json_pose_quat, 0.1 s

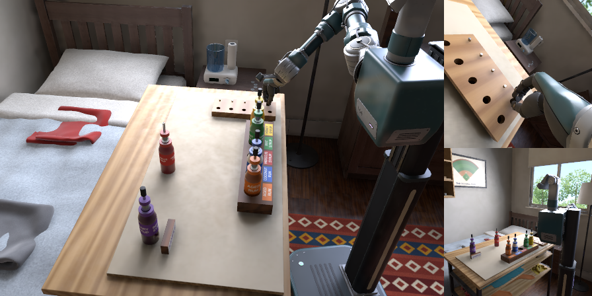R 243 -518 65, 0 0 -100, 15 -99 0, 7, tips 16 38 124, 23 59 125, 6 60 125, -10 40 63, -21 39 57. Base. Camera 630 845 934, -11 -77 -63, -99 13 2
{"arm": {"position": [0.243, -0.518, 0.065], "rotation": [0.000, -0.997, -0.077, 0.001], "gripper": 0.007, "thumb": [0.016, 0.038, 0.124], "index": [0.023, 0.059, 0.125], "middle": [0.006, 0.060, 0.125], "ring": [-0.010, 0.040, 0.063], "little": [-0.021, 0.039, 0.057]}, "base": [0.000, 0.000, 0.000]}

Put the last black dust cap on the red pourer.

{"arm": {"position": [0.247, -0.515, 0.077], "rotation": [0.001, -0.997, -0.081, 0.001], "gripper": 0.000, "thumb": [0.016, 0.047, 0.121], "index": [0.023, 0.055, 0.124], "middle": [0.006, 0.056, 0.124], "ring": [-0.010, 0.040, 0.061], "little": [-0.020, 0.040, 0.055]}}
